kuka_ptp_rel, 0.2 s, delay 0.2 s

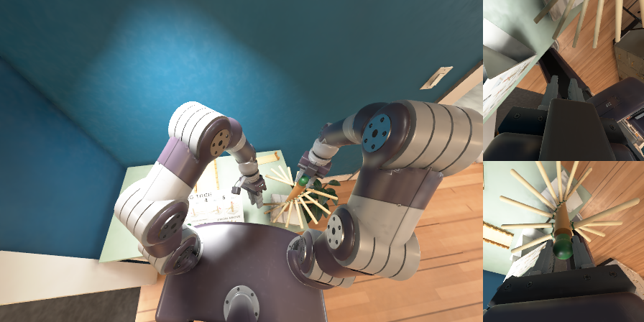R joints 9 4 22 115 5 49 -162, 329 -216 360, -17 10 -98, -51 -86 0, 34. L joints -31 14 35 104 36 47 -40, 252 -39 293, -42 -25 -87, -55 -69 47, 24. Torso joints 803. Base. Camera 13 5 927, 57 4 -82, 8 -100 0

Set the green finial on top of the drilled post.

R: PTP_REL {A1 -0.01, A2 0.10, A3 0.07, A4 -0.03, A5 0.02, A6 -0.14, A7 -0.01}
R: GRIP(25.8)
